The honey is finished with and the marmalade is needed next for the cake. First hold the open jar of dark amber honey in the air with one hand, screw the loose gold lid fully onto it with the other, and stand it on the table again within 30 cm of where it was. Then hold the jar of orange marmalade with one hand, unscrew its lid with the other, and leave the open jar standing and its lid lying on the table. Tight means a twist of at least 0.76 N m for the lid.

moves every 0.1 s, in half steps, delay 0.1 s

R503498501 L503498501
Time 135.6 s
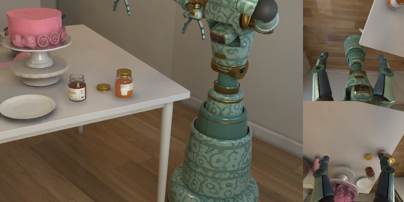C525 R474598688500600500568500427083t500451596i500549597e506571741 L545601617500600500431500573083t500550596i500451597e600569587

R503504501e494512495 L503504501e493514497
R503516498e488540494 L502518499e490540492
R503532498e484564491 L502534499e486564490
R502546499e483578493 L502546499e483576490
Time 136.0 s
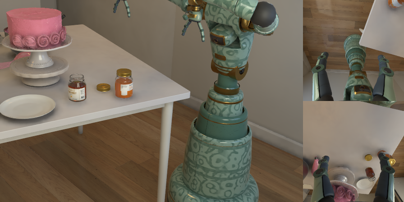C525 R474603688500600500568500427083t500450596i500549597e504579740 L545605616500600500431500573083t500550596i500451597e598577586

R503552501e485576493 L503552501e485578489
R504548502e488568494 L503548501e487570492
R503542501e489564491 L504544499e487564492
R503540501e489562491 L504542499e488562494
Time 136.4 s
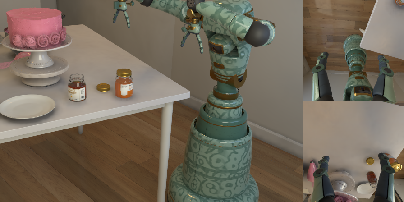C525 R474614688500600500568500427083t500450596i500549597e502595740 L545616616500600500432500573083t500550596i500451597e595592584

R503540501e490558492 L503542501e485564493
R506532501e493546493 L504534502e485558496
R506518501e495532493 L506520501e484548499
L506504501e490526500
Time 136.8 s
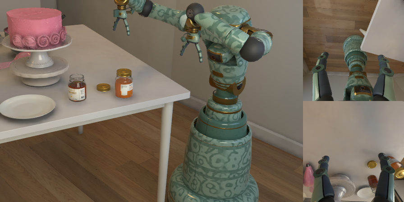C525 R474621688500600500568500427083t500450596i500549597e501606739 L545624616500600500431500573083t500550596i500451597e593605583

hold
hold
hold
hold
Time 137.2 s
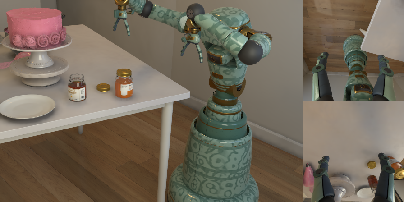C525 R474621689500600500568500427083t500450596i500549597e501605739 L545623617500600500431500573083t500550596i500451597e592605583

R493528473500480500500t500505500i500495500 L503502486500478500500e517488496
R484556445500458500500 L503504469500456500500e531474493
R475558422501452502500t500505500i500496500 L502496457500446500500e535466495
R471550408501452502500t500510502i500485502 L503488454501446502500e533462499
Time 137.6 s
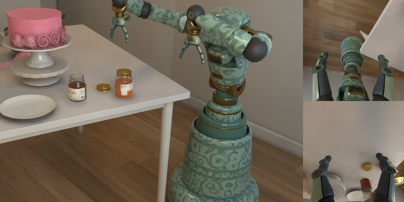C525 R471629681500600500582500442078t500455597i500544597e499606736 L545624612500600500418500557083t500550596i500451597e596602582

R471542401500452500500t500501500i500499500 L499482457501450502500e527460503
R471536398500454500500t500509501i500484501 L496480459500450500500e518468505
R470536397500456500500t500496499i500506499 L495484465500450500500e508482504
R471538398498456501500 L494490470500450500500
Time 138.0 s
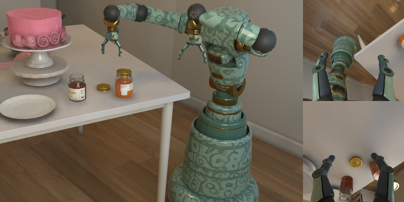C525 R463639655500600501598500478061t500462598i500534599e492605711 L544620602500600501401500516083t500550596i500451597e602593583

R476542409498454501500i500509498 L494504477500450500500
R481544423500456500500 L494518485498452501500
R486538449500466500500i500502499 L494524492498462501500
R493528473498476501500 L498522497500476500500
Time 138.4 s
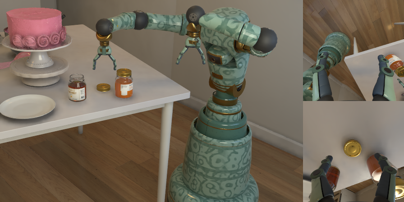C525 R459649638500600501600500509075t500457597i500543597e493609692 L542623598499600500402499481083t500550596i500451597e603594582

R499514491498488501500 L501512502500488500500
L502504503500496500500
L501500502
hold
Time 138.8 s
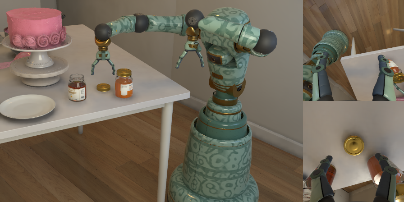C525 R458651637500600500599500515076t500456597i500543597e494610690 L542625598500600500403500476083t500550596i500451597e603595582

hold
R504498502
L504498502
L504496502
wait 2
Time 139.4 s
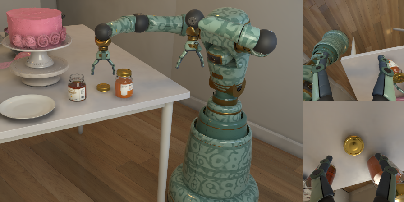C525 R458651637500600500599500515076t500456597i500543597e494610690 L542625598500600500403500476083t500550596i500451597e603595582

hold
R503504501
R503512501
R503520501
R504528502
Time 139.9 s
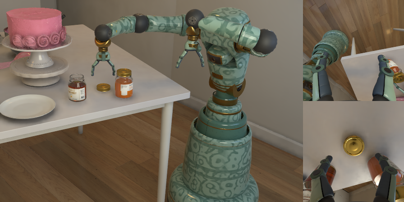C525 R458652637500600500599500515076t500456597i500543597e494611690 L542625598500600500403500476083t500550596i500451597e603595582

R504534502
R503536501
R503536501
R504534502
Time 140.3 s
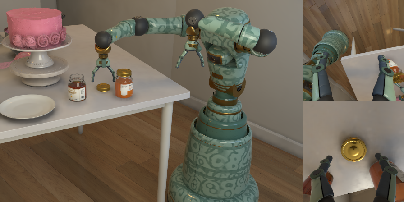C525 R459661637500600500599500515076t500456597i500543597e493615690 L542625598500600500403500476083t500550596i500451597e603595582

R502524503
R502514503
hold
R503500501
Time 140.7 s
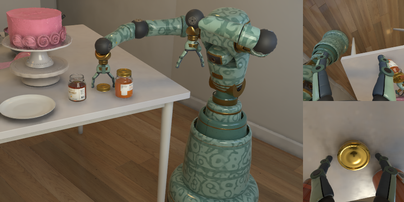C525 R459666637500600500599500515076t500456597i500543597e493617690 L542625598500600500403500476083t500550596i500451597e603595582

hold
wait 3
R504496502
R505496504
hold
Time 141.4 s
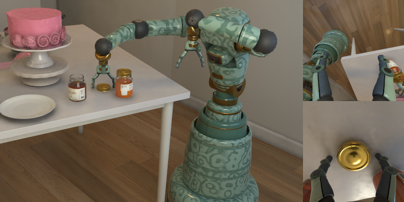C525 R459665637500600500599500515076t500456597i500543597e493617690 L542625598500600500403500476083t500550596i500451597e603595582

R504498502
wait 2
Rt500511500i500489500
Rt500511501i500484502
Rt500502500i500497500
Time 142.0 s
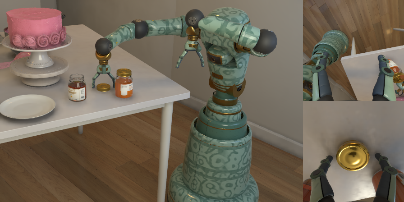C525 R459665637500600500599500515064t500462597i500538597e493617691 L542625598500600500403500476083t500550596i500451597e603595582

Rt500499499i500497499
Rt500506500i500485498
Rt500526497i500461488
Rt500540487i500450470
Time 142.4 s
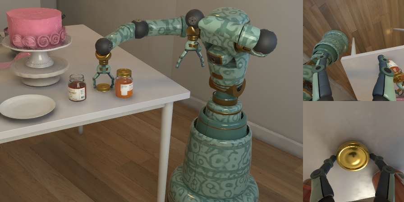C525 R459665637500600500599500515054t500464597i500530597e493617691 L542625598500600500403500476083t500550596i500451597e603595582

Rt500535491i500457479
R505492504500502500500t500525496i500467489
R510484510500506500500t500516499i500477495
R520476522500514500500t500511500i500484498
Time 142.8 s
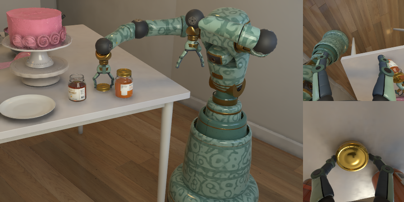C525 R459665637500600500599500513052t500466597i500529597e493616692 L542625598500600500403500476083t500550596i500451597e603595582

R537470535500524500500t500507500i500488499
R556470542500528500500t500504500i500492499
R571478539500528500500t500503500i500495499
R580486532500526500500t500502500i500497500
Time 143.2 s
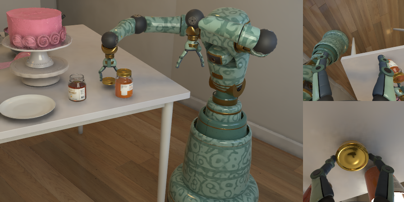C525 R468659645500600500600500496055t500464596i500530597e492613706 L542625598500600500403500476083t500550596i500451597e603595582

R586494523500526500500t500501500i500498500
R590498513500524500500i500499500
R589502506502524499500t500500501i500499500
R587510498502524499500
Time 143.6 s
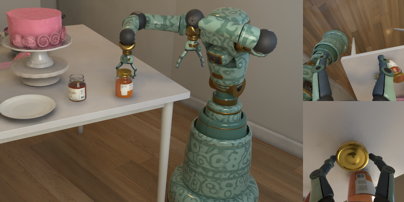C525 R487658649499600500597501477056t500464596i500531597e492613713 L542625598500600500403500476083t500550596i500451597e603595582

R579520491500524500500t500503500i500496500
R562526491500520500500t500508500i500490500
R540526494500514500500t500510500i500486499
R522522497499510498500i500487499
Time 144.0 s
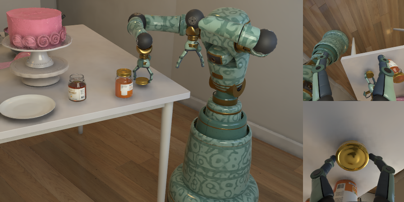C525 R502663648500600501592501462055t500465597i500530597e492616710 L542625598500600500403500476083t500550596i500451597e603595582

R510514500499504498500t500510500i500487499
R501506502t500508500i500490499
Rt500506500i500492500
Rt500504500i500494500
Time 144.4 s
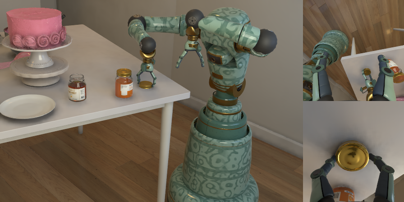C525 R503666648500600500591500459054t500465597i500530597e492617710 L542625598500600500403500476083t500550596i500451597e603595582

Rt500503500i500495500
Ri500496500
R503498501t500502500i500498500 Lt500495500i500505500
R503494501t500501500i500499500
R503488501t500498500i500502500 Lt500495500i500505500
R501480502t500496500i500504500 Lt500490502i500515503
R499470503500504500500t500490500i500512500 L502496503t500499500i500501500
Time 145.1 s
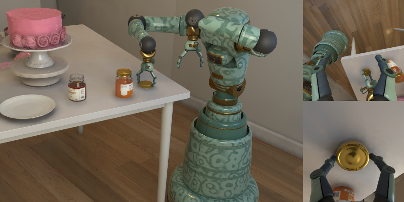C525 R503664648500600500591500459058t500463596i500532597e492616710 L542625598500600500403500476076t500544597i500457597e603595582

R498464504499512496500t500489500i500516500 L501492504t500491501i500516501
R493464507496528488500t500491500 L498486504t500504499i500494498
R483468514495544479500 L495480506
R473476524493552473500 L489480512
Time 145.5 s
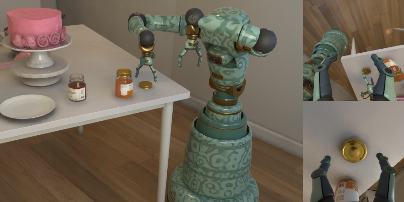C525 R502657649507600498584493446083t500451597i500548597e492614714 L542623598500600500403500476065t500540598i500464598e601593583

R464484529492558471500e509498548 L484486519
R457488532492560471500 L480492521
R451490534490560471500 L477498523
R447494532488560469500 L474504525
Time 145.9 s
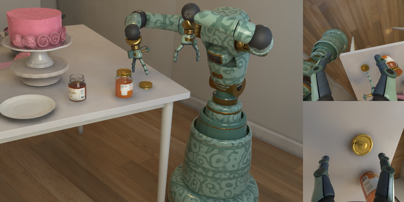C525 R493654655525596485549474417083t500450597i500549597e494614725 L537620602500600500403500476076t500544597i500457597e596591585

R444498529490560471500 L473506531
R444498524488560469500 L472510534
R443500520487560470500 L471514535
R444502514484558470500 L469516536
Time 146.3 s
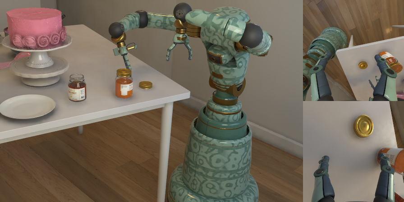C525 R481653660535586463500461408083t500450597i500549597e497616732 L531622609500600500403500476076t500544597i500457597e588591588

R444502507484558470500 L469518539
R444504500483556468500 L468520542
R445506492481556469500 L469524543
R447506483480556470500 L469526546
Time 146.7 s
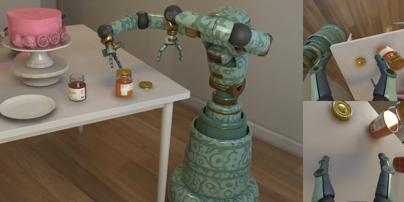C525 R467654661533571438451456424083t500450597i500549597e497619733 L523627617500600500403500476076t500544597i500457597e579593593

R449506475477556470500 L468526549
R450506466472554471500 L469528550
R453506457471554472500 L469530550
R458506446470554470500 L470534552
